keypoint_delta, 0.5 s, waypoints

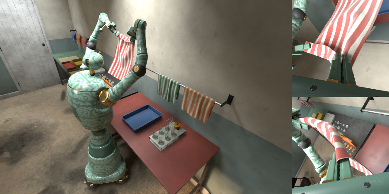R -107 262 1221, -35 58 74, 86 51 1, 2. L -245 262 1395, 64 58 -50, 18 51 84, 2. Base. Camera 1084, 1 55 84, 100 -2 0

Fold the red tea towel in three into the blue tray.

R494465492509502504502496504 L494465492505496500506501507 B500500500
